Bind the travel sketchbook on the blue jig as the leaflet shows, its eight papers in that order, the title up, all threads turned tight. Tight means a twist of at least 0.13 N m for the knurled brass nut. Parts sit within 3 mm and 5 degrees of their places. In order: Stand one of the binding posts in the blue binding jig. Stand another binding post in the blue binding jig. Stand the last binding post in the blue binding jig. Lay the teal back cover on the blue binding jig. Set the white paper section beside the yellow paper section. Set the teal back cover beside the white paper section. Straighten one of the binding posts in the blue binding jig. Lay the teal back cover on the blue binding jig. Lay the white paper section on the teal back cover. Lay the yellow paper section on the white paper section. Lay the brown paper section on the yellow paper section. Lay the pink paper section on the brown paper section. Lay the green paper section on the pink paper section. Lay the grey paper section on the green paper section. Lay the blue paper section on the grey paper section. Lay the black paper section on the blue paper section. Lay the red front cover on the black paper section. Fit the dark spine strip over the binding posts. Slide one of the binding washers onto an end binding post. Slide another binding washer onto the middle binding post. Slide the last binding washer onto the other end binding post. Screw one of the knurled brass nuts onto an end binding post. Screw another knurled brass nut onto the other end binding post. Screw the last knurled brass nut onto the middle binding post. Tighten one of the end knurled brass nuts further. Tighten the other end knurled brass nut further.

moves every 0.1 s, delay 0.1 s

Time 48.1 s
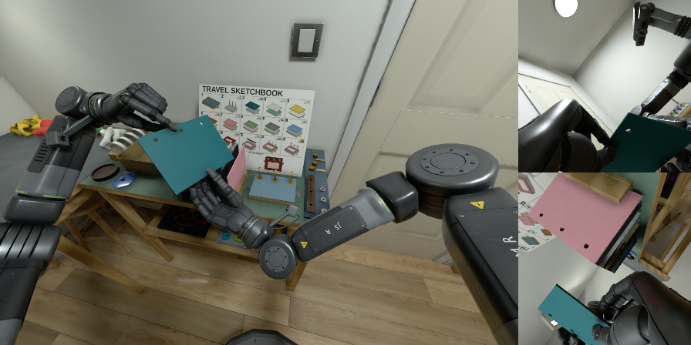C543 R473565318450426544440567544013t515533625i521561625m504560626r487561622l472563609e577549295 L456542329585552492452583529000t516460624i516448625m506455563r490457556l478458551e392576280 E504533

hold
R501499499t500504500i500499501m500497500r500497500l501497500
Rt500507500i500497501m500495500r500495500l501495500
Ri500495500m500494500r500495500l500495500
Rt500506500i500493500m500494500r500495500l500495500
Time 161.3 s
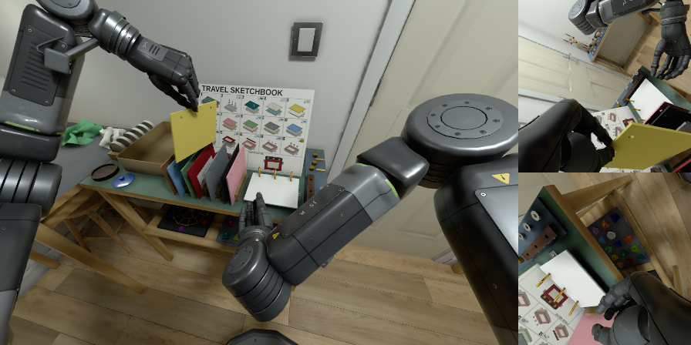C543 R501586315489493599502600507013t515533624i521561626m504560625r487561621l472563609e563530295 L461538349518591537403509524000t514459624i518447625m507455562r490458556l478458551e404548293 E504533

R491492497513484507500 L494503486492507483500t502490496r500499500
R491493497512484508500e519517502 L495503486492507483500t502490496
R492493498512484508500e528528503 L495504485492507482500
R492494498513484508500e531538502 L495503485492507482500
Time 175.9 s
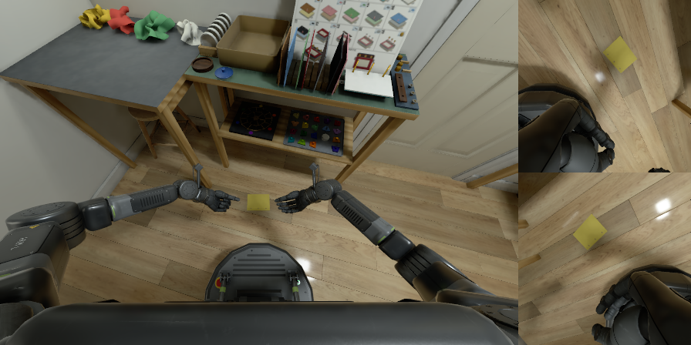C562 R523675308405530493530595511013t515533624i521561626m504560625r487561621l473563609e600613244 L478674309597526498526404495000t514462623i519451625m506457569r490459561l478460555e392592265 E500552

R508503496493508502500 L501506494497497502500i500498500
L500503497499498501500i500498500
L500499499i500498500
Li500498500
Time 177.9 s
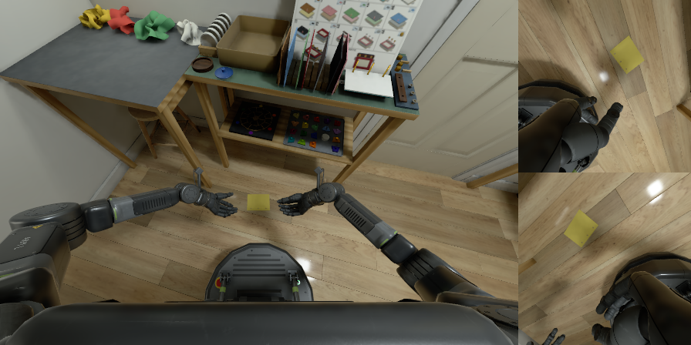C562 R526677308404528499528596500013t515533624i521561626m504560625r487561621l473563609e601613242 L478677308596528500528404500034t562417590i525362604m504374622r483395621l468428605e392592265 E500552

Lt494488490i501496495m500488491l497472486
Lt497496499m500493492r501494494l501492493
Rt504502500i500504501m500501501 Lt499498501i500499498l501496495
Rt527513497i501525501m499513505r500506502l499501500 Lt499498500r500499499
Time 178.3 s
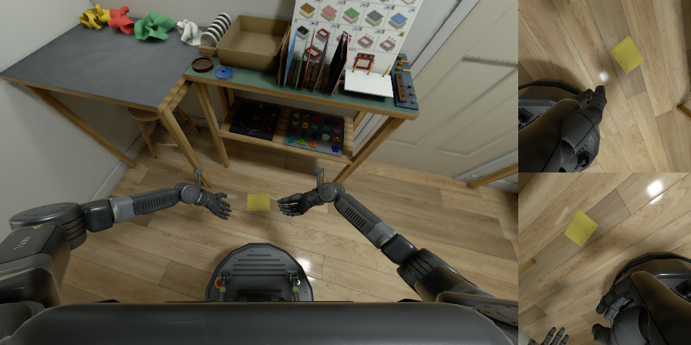C562 R526677308404528499528596500013t515533624i521561626m504560625r487561621l473563609e601613242 L478677308596528500528404500030t556398573i527356597m504349605r482355598l460380589e392592265 E500552

Rt545530484i504557492m499544505r498528504l496511500 Lt501500501
Rt545546469i505566480m500571491r496560495l491530496 Lt500500501i500499498m500499500
Rt521553458i504554472m501575473r496569480l487545487 Lt498499501i500499498l500500501
Rt498544462i502529478r497552474l489545478 Lt499499500i500499498
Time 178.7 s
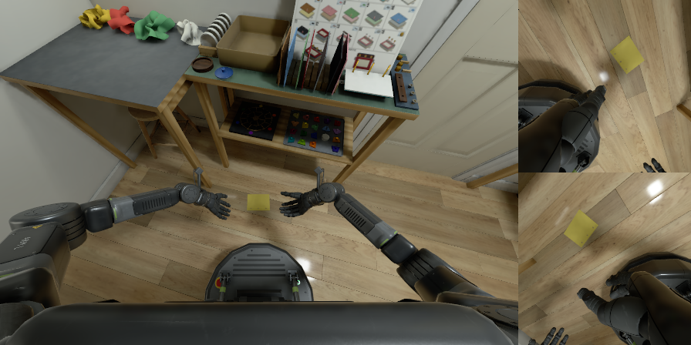C562 R526677308404528499528596500037t566568604i525623615m504617627r484605623l466583608e601613242 L478677308596528500528404500030t556397575i527358599m504346601r482355598l460378585e392592265 E500552

Rt490525478r499525481l495529481 Ll500500501
Rt491511491i500505495m500507493r499511490l501513488
Rt494504498l502505494 Ll500500499
R500501499r500502498 L500501499
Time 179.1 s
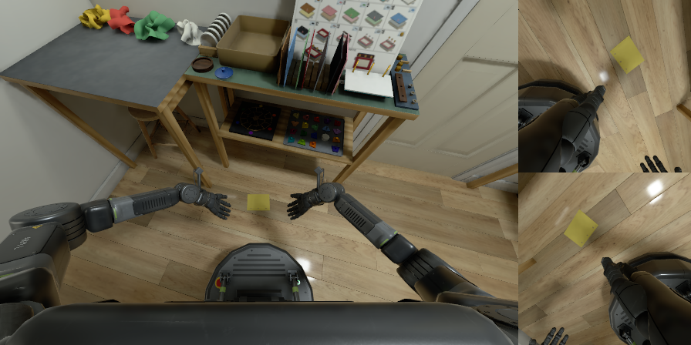C562 R526677308404528499528596500030t559603574i526643598m504652603r482644598l460621587e601613242 L478677308596528501528404500029t556396574i526359600m504346602r482355598l460377586e392592265 E500552

R500506498t497501501i500501499e498509497 L500507498e500513494
R500514498i500501498l500501500e497518496 L501514498499500500500e499525491
R500522498499500500500r500499500e497528495 L500522497e497535490
R500527499t501500500e498532497 L500526499l500500501e497538492
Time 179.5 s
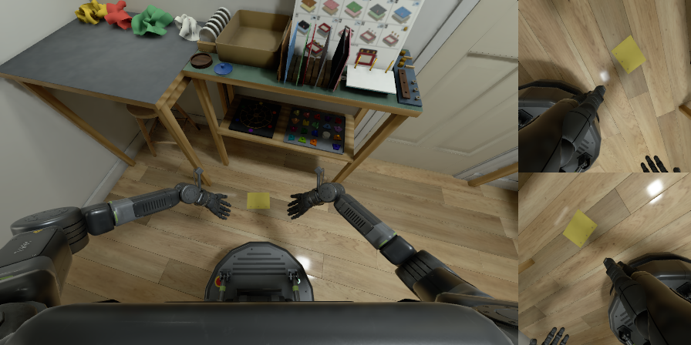C563 R526677305404528499528596500030t555604575i526644597m504653602r483643600l460624585e600612239 L478677305596528500528404501029t556396574i526359600m504346602r482355598l460378585e393593261 E500552

R500532498i501501498r500499500l500500499e497534497 L500532499e499541492
R500529499r500504495l500501498e499532498 L501529499e499538494
R500526499l500500499e500530498 L500525499500500500500e497535496
R500523499t499500500l500500501e502529499 L500522499e495532497
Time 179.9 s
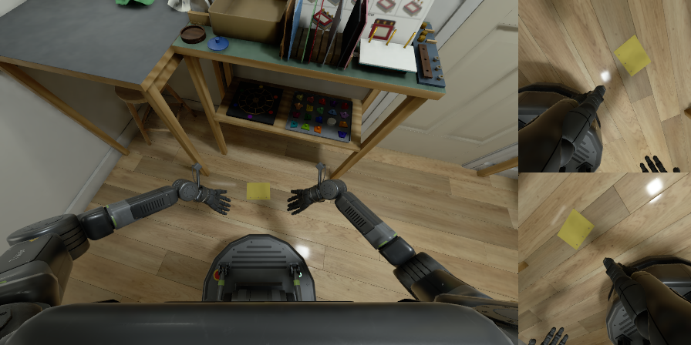C567 R525676297404528499528596499029t556604574i527641600m504653602r483640603l460624584e599612230 L478676297596528500528404501029t556396574i526359600m504346602r482355598l460377586e392595250 E500552

R501524499499500500500e502530499 L500523499l500500499e496532498
R500523499e502530499 L501524499e496533498
R500522500l500500499e502530499 L500523499e495532498
R500522499l500501498e503530499 L500522500e495533498
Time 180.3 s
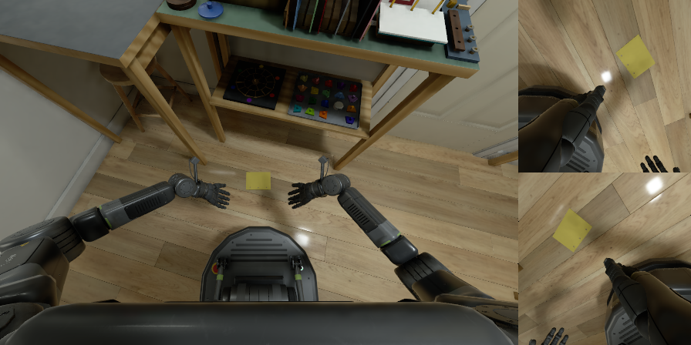C571 R526672289404528499528596498029t555604574i527641600m504653602r483642601l460623585e600610222 L478672289596528500528404501029t556396574i526359600m504346602r482355598l460378585e390594242 E500552

R500522500l500500499e503531499 L500522500500500499500e495534497
R500522500l500500501e503531499 L500522500l500500501e496534497
R500521501e502530499 L500521500e496534496
R500520501501500500500e502530499 L500520501e496534496
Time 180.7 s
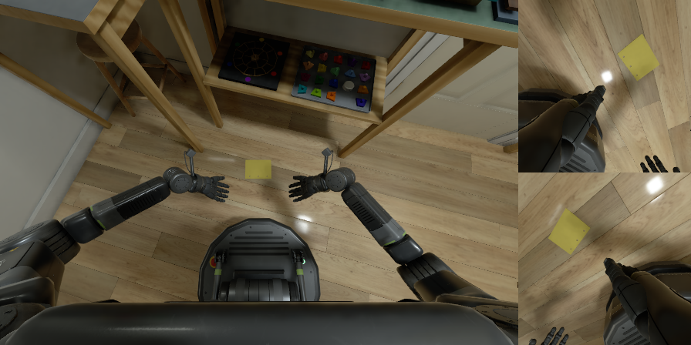C576 R526666280404528499528596498029t555604574i527641600m504653602r483642601l460624584e601606213 L478666281596528500528404501029t556396574i526359600m504346602r482355598l460377585e389592232 E500552

R500517501l500500499e502530498 L500517501501500500500e496534495
R500512502l500501498e504530498 L500512502e495532495
R500505502502500501500l500500499e502521498 L501504503l500500499e497523494
R500499502l500499501 L500499502501500500500e500513495
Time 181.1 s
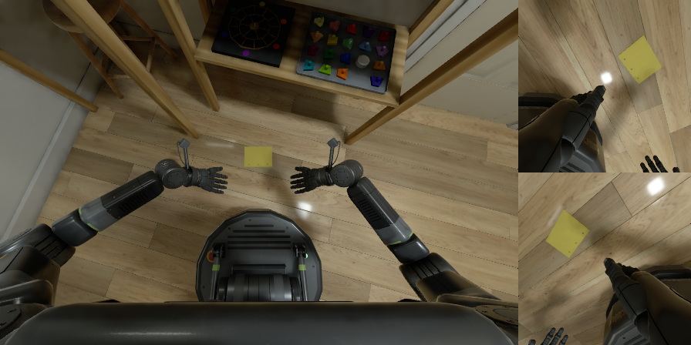C581 R526656272404528499528596499029t555604574i527641600m504653602r483642601l460624584e602602204 L478657273596528500528404501029t556396574i526359600m504346602r482355598l460378586e387588222 E500552

hold
hold
hold
Ll500500501
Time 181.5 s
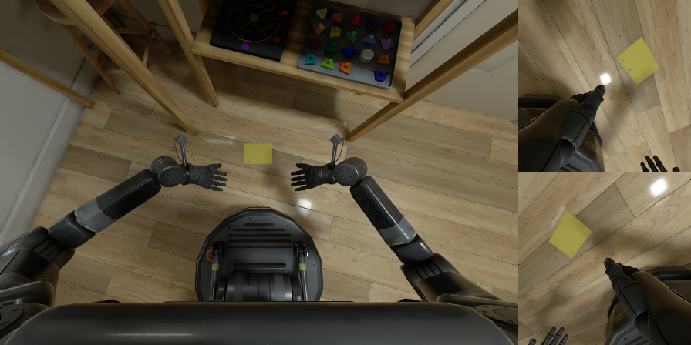C581 R526654272404528499528596501029t555604574i527641600m504653602r483642601l460622585e602603203 L478654272596528500528404500029t556396574i526359600m504346602r482355598l460378585e387590220 E500552

B501500500
B508500500
B522501500
B539501500
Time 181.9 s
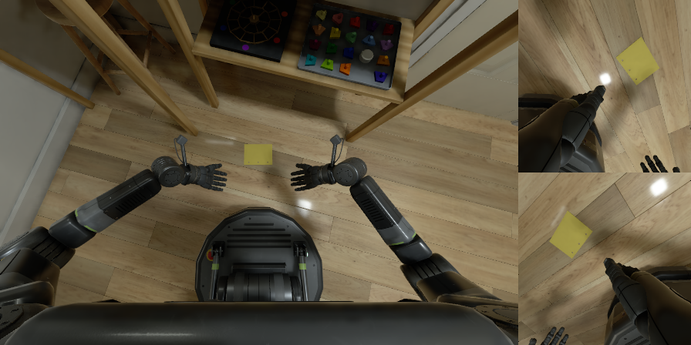C581 R526654273404527500527596501029t555604574i527641600m504653602r483642601l460622585e602603203 L478654273596528500528404500029t556396574i526359600m504346602r482355598l460377586e387590219 E500552

Ll500500499 B552502500
B557502501
B558502501
B553501500
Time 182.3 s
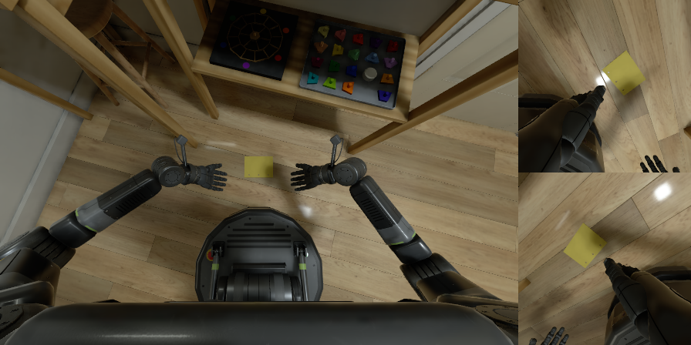C582 R526654272404527499527596500029t555604574i527641600m504653602r483642601l460622585e602603200 L478655272596528500528404500029t556396574i526359600m504346602r482355598l460378585e387590216 E500552

B542501500
B527501500
Ll500500501
Rr500499500
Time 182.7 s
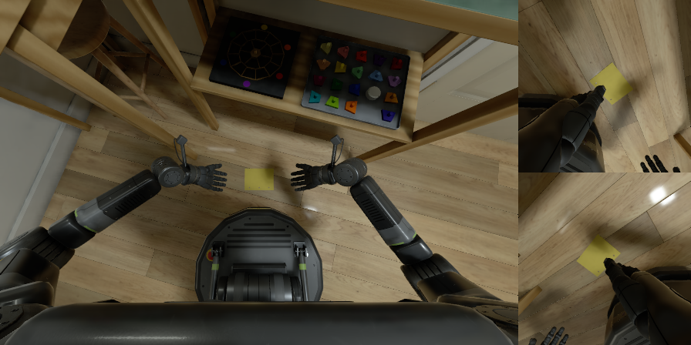C582 R526654271404527499527596500029t555604574i527641600m504653602r483642601l460622585e602603201 L478654271596528500528404500029t556396574i526359600m504346602r482355598l460377585e387589218 E500552

Rr499503496
hold
hold
hold
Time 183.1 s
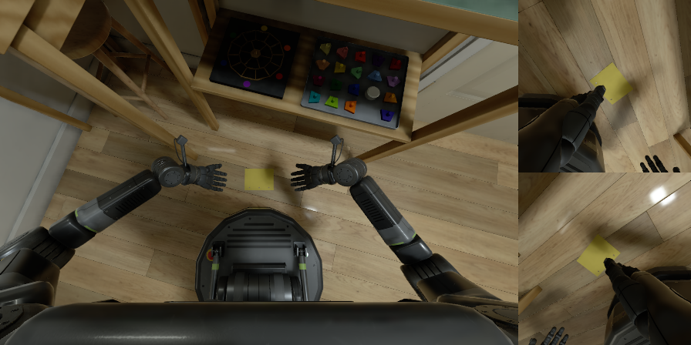C581 R526654272404527499527596501029t555604574i527641600m504653602r482642602l460622585e602603203 L478655272596528500528404500029t556396574i526359600m504346602r482355598l460377586e387590219 E500552

Rr500503496
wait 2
R496514500504500498500 L505514499504500502500
R491529500508499496500 L510529499508501504500
R487542499511499494500 L514541498511502506500
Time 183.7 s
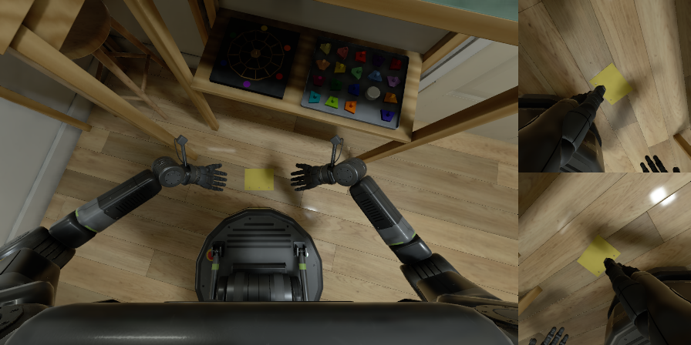C581 R525656272404528500528596502029t555604574i527642600m504653602r483642601l460622585e601603203 L478656273596528501528404499029t556396574i526359600m504346602r482355598l460377586e387591219 E500552

R486544499512499494500 L514543501513501506500
R486546499513499493500 L515545499513501506500l500500499
R486546499513499493500 L515547499513501507500
R486546499513499493500 L515547499513501507500
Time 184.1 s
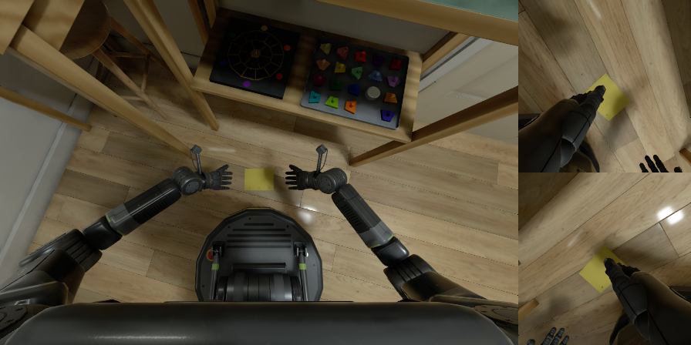C581 R520672272406535503535592517029t555604574i527642599m504653602r483642601l460622585e593608200 L484673272594535503535408483029t556396574i526359600m504346602r482355598l460378586e397599216 E500552

R486546499513499493500 L515546499513501507500e535521492
R485546499513499493500 L515546499513501507500e537520493
R486545499512499493500i500502497 L514545499512501507500
R489541499510500495500 L512541499510500506500
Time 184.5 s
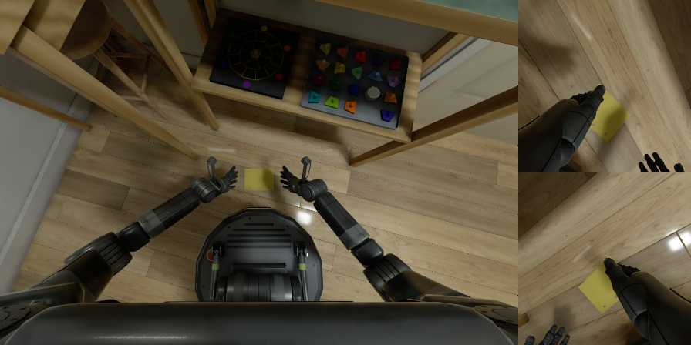C581 R515691272410542508542585533029t555604574i527642599m504653602r483642601l460622585e582612200 L489691272591542508542415467029t556396574i526359600m504346602r482355598l460378585e410608214 E500552

R492536499507500496500 L509536500507500504500
R494531500505500497500 L506531499505500503500
R496527500 L503526500
R498525500 L503524500
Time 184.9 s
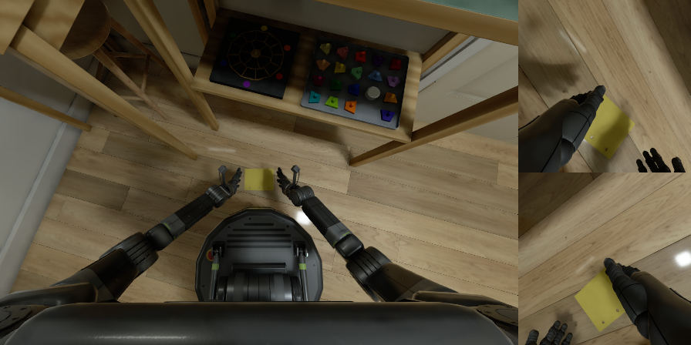C581 R511706272412545512546578542029t555604574i527641600m504653602r483642601l460622585e573614204 L493706272588546512546422458029t556396574i526359600m504346602r482355598l460378585e423613213 E500552

R498524500 L502524500
R498523499 L501524500
R500521500 L500521500
R501514500501500499500 L499513501
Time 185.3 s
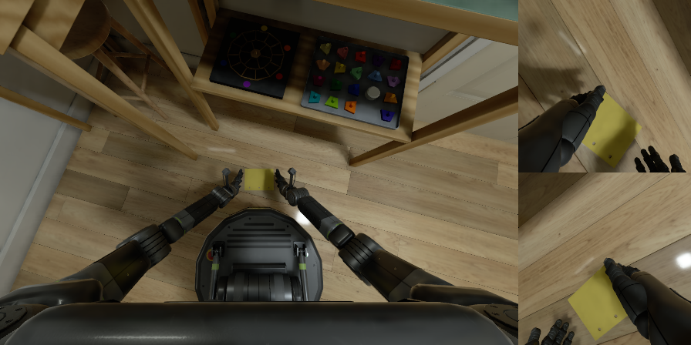C581 R510715272412546512546578543029t555604574i527641600m504653602r483642601l460622585e570615213 L494715272588546512546422457029t556396574i526359600m504346602r482355598l460378585e430614219 E500552

R502505501
hold
hold
L501499500501500500500
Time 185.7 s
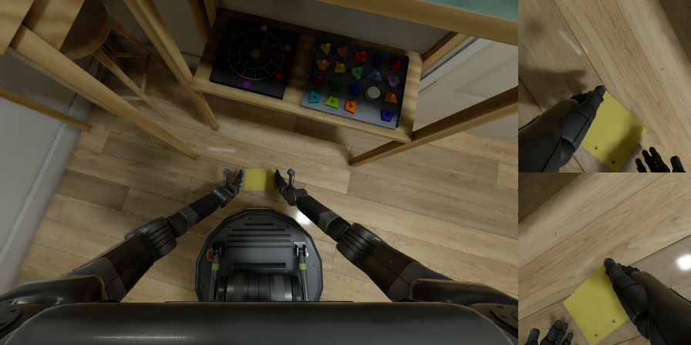C581 R511719272412546512547577544029t555604574i527641600m504653602r483642601l460622585e569615218 L494719272588546512547423457029t556396574i526359600m504346602r482355598l460378585e433614223 E500552

hold
hold
R500499500
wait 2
L500500499
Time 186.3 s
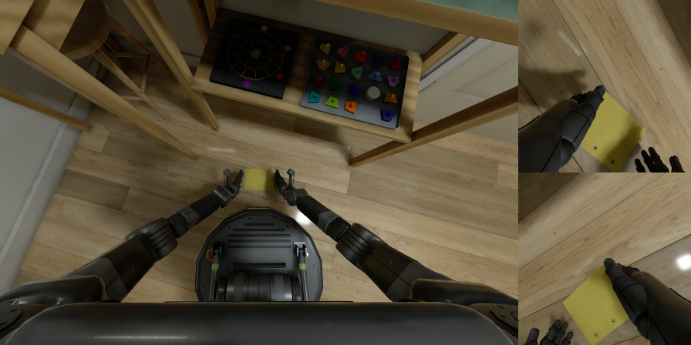C581 R511719272412547512547577543029t555604574i527641600m504653602r483642601l460622585e569615218 L494719272588546513547423457029t556396574i526359600m504346602r482355598l460378585e433614222 E500552

hold
L500501500
L499502500
L499503500
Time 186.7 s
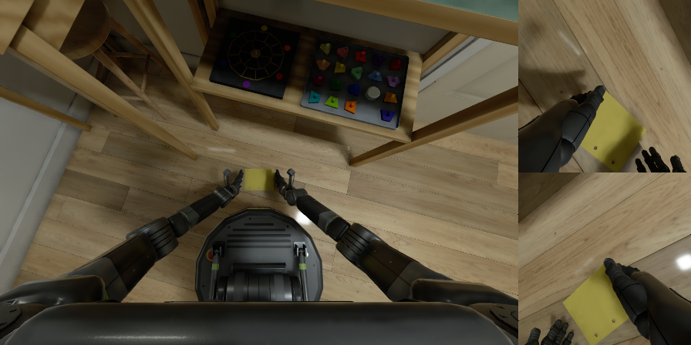C581 R511719272412547512547577543029t555604574i527641600m504653602r483642601l460622585e569615218 L494720272588546513547423457029t556396574i526359600m504346602r482355598l460378585e434614223 E500552

hold
L500502500
L500502500
L501502500
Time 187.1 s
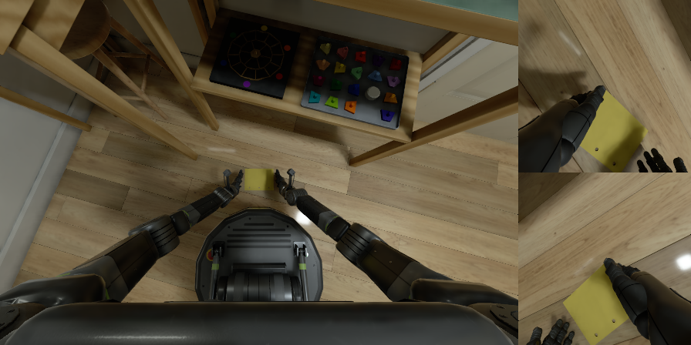C581 R511719272412547512547577543029t555604574i527641600m504653602r483642601l460622585e569615218 L494721272588546513547423457029t556396574i526359600m504346602r482355598l460378585e435614224 E500552

L500502500
hold
L500499500
hold
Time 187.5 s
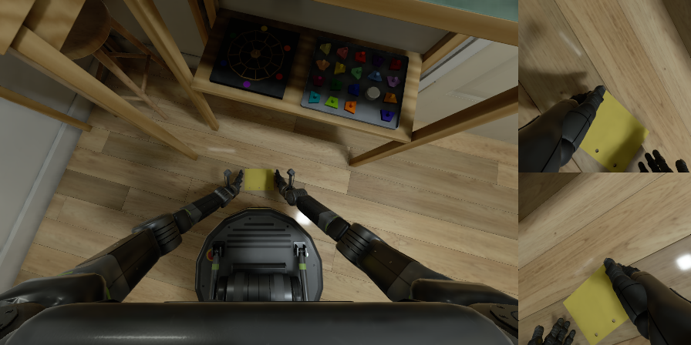C581 R510719272412547512547577543029t555604574i527641600m504653602r483642601l460622585e569615218 L494722273587547513547423457029t556396574i526359600m504346602r482356599l460378585e436614226 E500552

Lr500498498
L500498499
Lr500499498
Lr500498497
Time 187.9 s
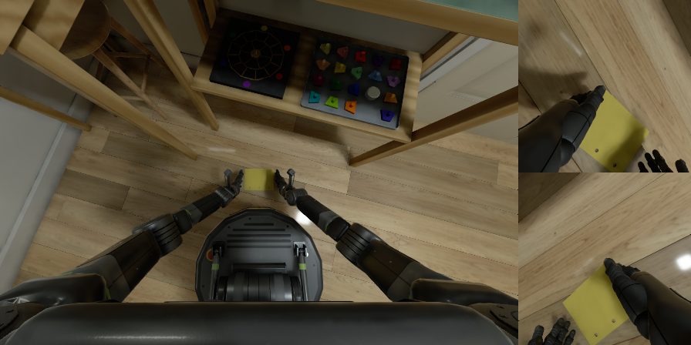C581 R511719272412547512547577543029t555604574i527641600m504653602r483642601l460622585e569615218 L494722272587547513547423457029t556396574i526359600m504346602r483355598l460378585e437614225 E500552

hold
L500498499500500500500
R500501500r500499500
R500502500r500503496 Lr499500500
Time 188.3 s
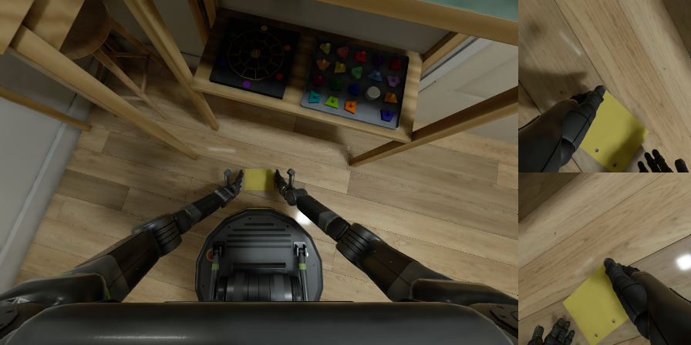C582 R510719272412547512547577543029t555604574i527641600m504653602r483642601l460622585e569615218 L494722272587547513547423457029t556396574i526359600m504346602r483354596l460378585e436614225 E500552

R500502500 Lr500501501
R500501499 Lr500501502
R500502500
R500502500
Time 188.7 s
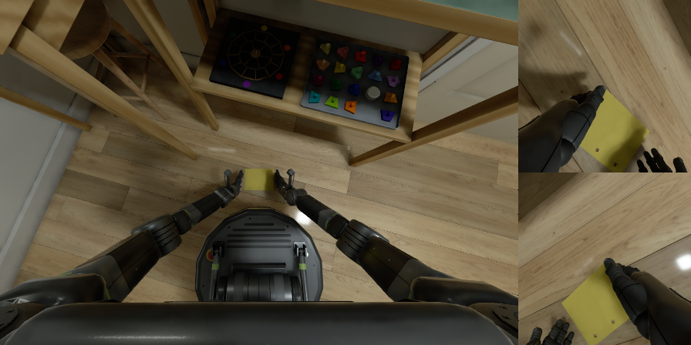C582 R510720272412547512547577543029t555604574i527641600m504653602r483642601l460622585e569615221 L494722272588547513547423457029t556396574i526359600m504346602r482354597l460378585e436614225 E500552

R500502500 Lr500500499
R500502499 Lr500501500
Lr500500499
R500502500
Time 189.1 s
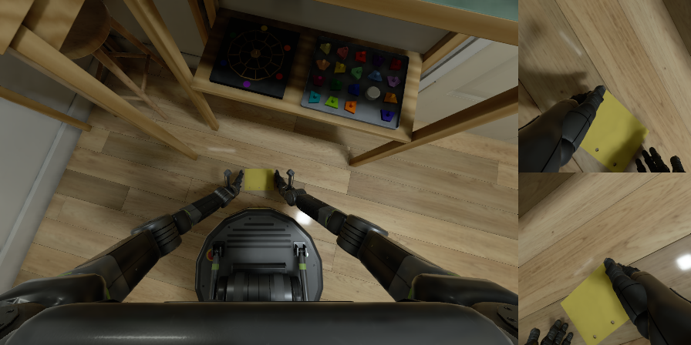C582 R510721272412547512547577543029t555604574i527641600m504653602r483642601l460622585e569615224 L494722272588547513547423457029t556396574i526359600m504346602r482355597l460378585e436614225 E500552

R500502500
R500502500
R500498499 Lr500500501
Rm497503497r498505493
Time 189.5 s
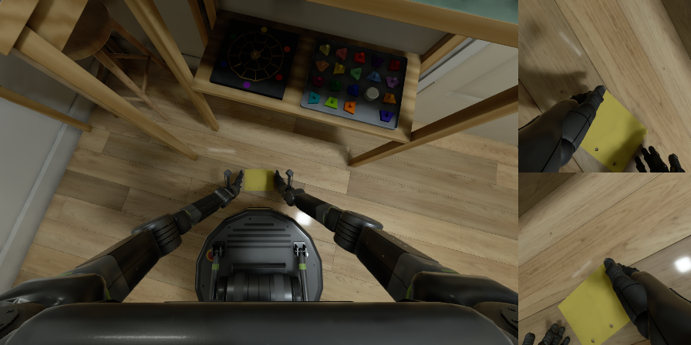C581 R511724274414550513550575544027t555604574i527641600m509650606r486638605l460622585e567615229 L494722273588546513547423457029t556396574i526359600m504346602r482355597l460378585e436615226 E500552

R498495501499501505500m494505495r495511487
Rm485503498r486506494
Ri499500499m484497506r480497504
Rm483492514r479493511 Lr500501501
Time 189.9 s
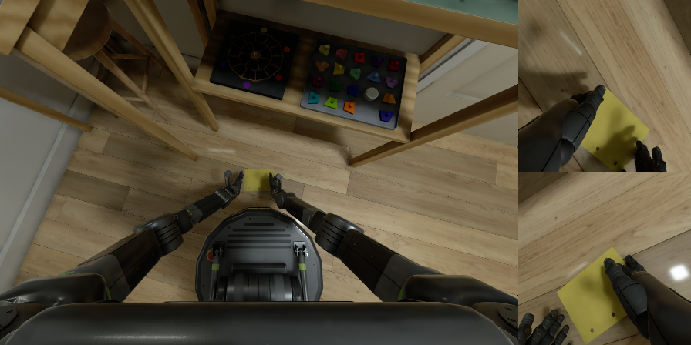C581 R503727269416554509551571549035t555604574i527641600m518665583r497655580l460622585e555615226 L494722273587547513548423457029t556396574i526359600m504346602r482355598l460378585e437615227 E500552

R532487516m483490517r478491513 L501497501r501501501
R530484514496507508500i500501499m483488519r479486518 L501494501r501501500
R533482514i501504495m484486520r480487516 L501491501r500499498
R534478514m486484522r485484521 L499488501
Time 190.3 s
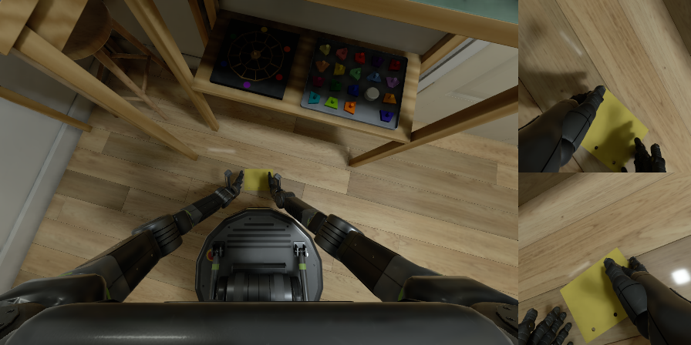C581 R502726270416554508550570551033t555604574i526639602m509665585r489657579l460622585e554615225 L494721273587547513547423457029t556396574i526359600m504346602r483357599l460378585e437615226 E500552

R531477511496507507500m485484520r481482521 L500488501
R520475510m480487514r478486514 L500489500
R510476509i500503496m484488510r483491507 L500487501
R497477503m501500501r501501501 L500486500
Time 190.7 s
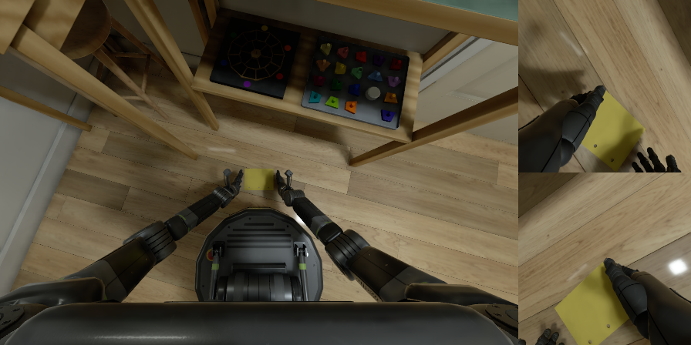C582 R511721272416553513552573544025t555604574i527640601m495647608r472638602l460622585e562616214 L494717272587547513547423457029t556396574i526359600m504346602r482355597l460378585e432615220 E500552

R498484498m507507494r507506497e506498487 L500488499
R499491497m508510491r508507496e501499491 L500493499
Rm507506494r508505496e500499497
R499499499
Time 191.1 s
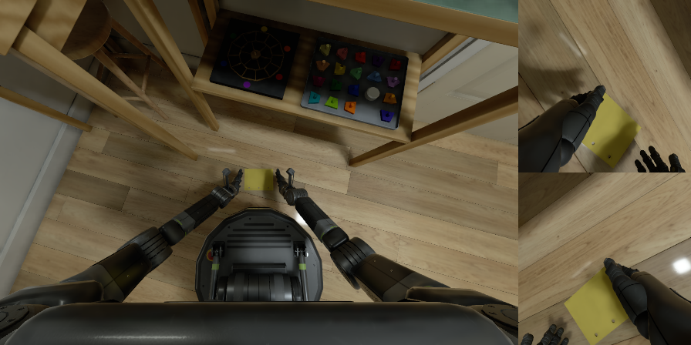C581 R511716273414549513549575544028t555604574i526640601m501652603r477643599l460622585e565616209 L494714273587547513547423457029t556396574i526359600m504346602r482355597l460378585e430615216 E500552

Rr504501499
hold
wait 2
R501500499
L501500499
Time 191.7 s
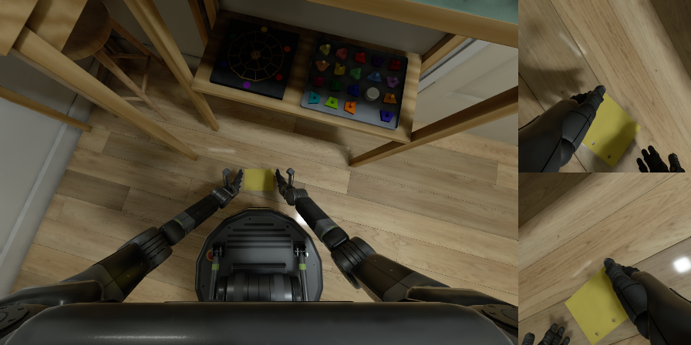C581 R511716273414549513549575544028t555604574i526640601m504653602r482645597l460622585e565616209 L494714273588547513547423457029t556396574i526359600m504346602r482355597l460378585e430615216 E500552

hold
R500500499
hold
hold
B504500500
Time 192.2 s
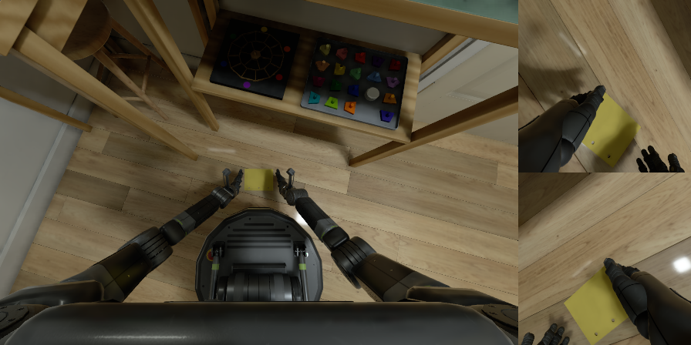C581 R511716273414549513549575544028t555604574i526640601m504653602r482645597l460622585e565616210 L494714272588547513547423457029t556396574i526359600m504346602r482355597l460378585e430615216 E500552

B515500500
B527500500
B529500500
B520500500
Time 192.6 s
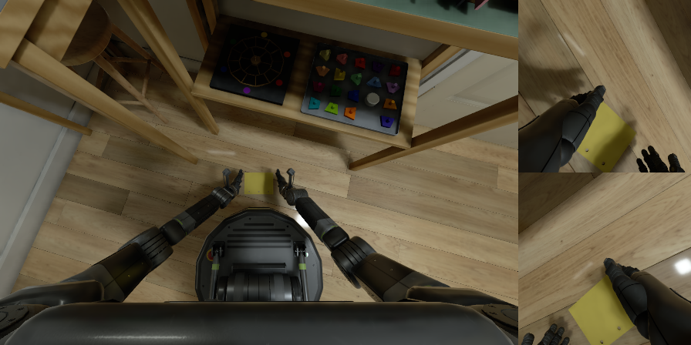C581 R511716273414549513549575544028t555604574i526640601m504653602r482645597l460622585e565616208 L494714273588547513547423457029t556396574i526359600m504346602r482355597l460378585e430615215 E500552

hold
hold
hold
hold
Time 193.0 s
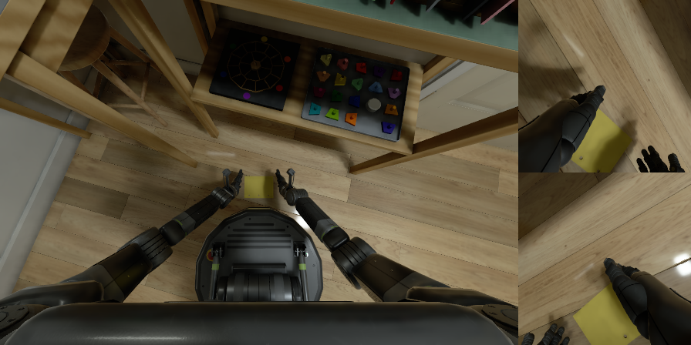C581 R511716273414549513549575544028t555604574i526640601m504653602r482645597l460622585e565616210 L494714272588547513547423457029t556396574i526359600m504346602r482355597l460378585e430615216 E500552

hold
hold
hold
R500498499496501500500 L500499499496499500500
R500498499492502500500 L500499499492498500500
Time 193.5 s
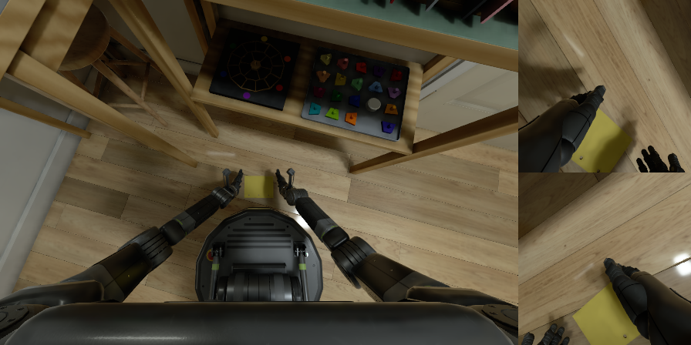C581 R511716273414549513549575543028t555604574i526640601m504653602r482645597l460622585e565616210 L494714272588547513547423457029t556396574i526359600m504346602r482355597l460378585e430615216 E500552

R499498498490503500500 L500499499490498500500
R499498499490503501500 L500499499490498500500
R499498498490503501500 L500500499490498501500
R499498499489503501500 L500500499489498501500
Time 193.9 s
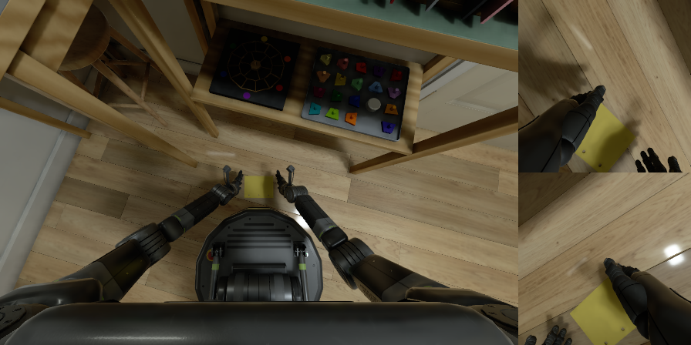C581 R511716272414550510550580533028t555604574i526640601m504653602r482645597l460622585e564616209 L494714272587548510548419467029t556396574i526359600m504346602r482355597l460378585e429614219 E500552

R498498498489503500500 L500499499489498500500
R499498499490503500500 L500499499489498500500
R499498498490502500500 L500500498490498500500
R500498498490502501500 L501500499490498500500
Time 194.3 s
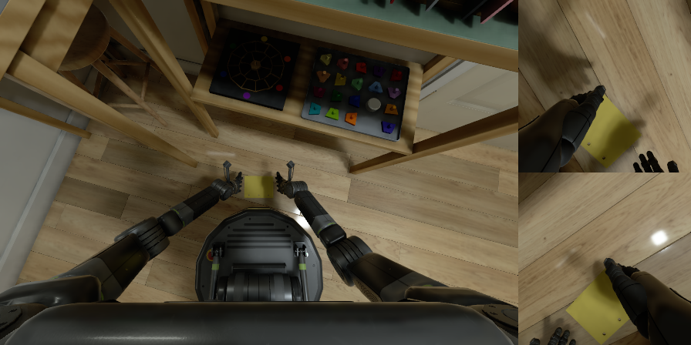C581 R510715272414550506551584519028t555604574i526641601m504653602r483645597l460622585e562616211 L494715271587549505549415481029t556396574i526359600m504346602r482355597l460378585e428613223 E500552

R499498499489503501500 L500500499490498500500
R499498499490503501500 L500499500490498501500
R498501499492502500500 L500502499492498501500
R498504498494501500500 L501504499494499500500
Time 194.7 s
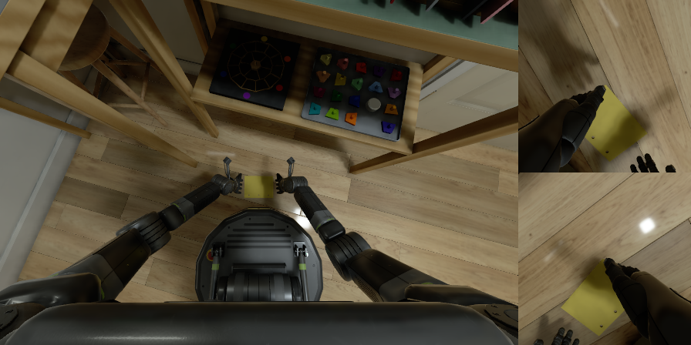C581 R510715271414550502550586506028t555604574i526641601m504653602r483645597l460622585e561616214 L494715271587550501550414494029t556396574i526359600m504346602r482355597l460378585e429613227 E500552

R498506499 L502507500497499500500
R499507500 L502507500
R499509500 L502509499
R498508500500500500500 L502508500
